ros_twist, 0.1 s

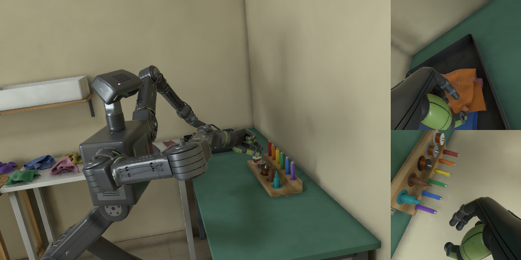R 526 65 207, 88 -13 -46, 15 99 2, 29, tips 14 25 124, 23 69 126, 6 69 125, -10 41 66, -21 39 60. L 242 650 59, 0 0 -100, -87 -49 0, 12, tips 15 -27 125, 15 -65 126, 7 -44 75, -10 -40 66, -22 -39 59. Base. Camera 521 -1097 663, -18 94 -29, 98 15 -12

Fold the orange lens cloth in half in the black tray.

right_twist: {linear: {x: 0.000, y: 0.000, z: 0.000}, angular: {x: 0.00, y: 0.00, z: 0.00}}
right_gripper: {position: 0.029}
right_thumb: {thumb_x: 0.000, thumb_y: 0.000, thumb_z: 0.000}
right_index: {index_x: 0.000, index_y: 0.000, index_z: 0.000}
right_middle: {middle_x: 0.000, middle_y: 0.000, middle_z: 0.000}
right_ring: {ring_x: 0.000, ring_y: 0.000, ring_z: 0.000}
right_little: {little_x: 0.000, little_y: 0.000, little_z: 0.000}
left_twist: {linear: {x: 0.003, y: 0.004, z: -0.023}, angular: {x: 0.00, y: 0.00, z: 0.00}}
left_gripper: {position: 0.012}
left_thumb: {thumb_x: 0.000, thumb_y: 0.000, thumb_z: 0.000}
left_index: {index_x: 0.000, index_y: 0.000, index_z: 0.000}
left_middle: {middle_x: 0.000, middle_y: 0.000, middle_z: 0.000}
left_ring: {ring_x: 0.000, ring_y: 0.000, ring_z: 0.000}
left_little: {little_x: 0.000, little_y: 0.000, little_z: 0.000}
cmd_vel: {linear: {x: 0.000, y: 0.000}, angular: {z: 0.00}}
